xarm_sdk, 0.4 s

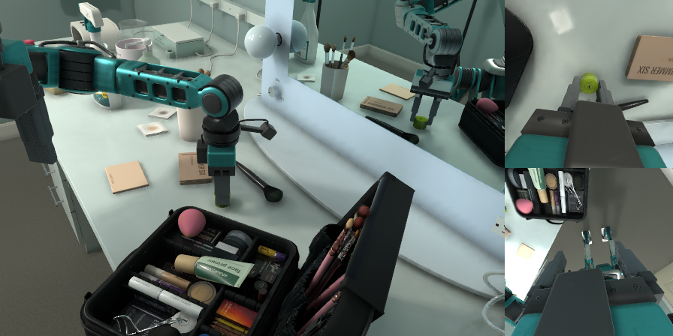R 406 44 296, 0 0 -100, 0 -100 0, 94. L 522 404 28, 0 0 -100, -24 97 0, 33. Camera 691 -222 537, -14 81 -57, 98 20 3
right.set_servo_cartesian([406.4, 44.1, 295.7, -180.0, -0.1, 0.0])
right.set_gripper_position(850)
left.set_servo_cartesian([521.9, 404.3, 28.0, 179.8, 0.1, -165.9])
left.set_gripper_position(302)

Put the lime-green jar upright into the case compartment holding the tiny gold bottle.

right.set_servo_cartesian([407.2, 44.8, 295.2, -180.0, 0.0, 0.0])
left.set_servo_cartesian([520.9, 405.3, 21.5, 179.8, 0.1, -172.2])
left.set_gripper_position(166)
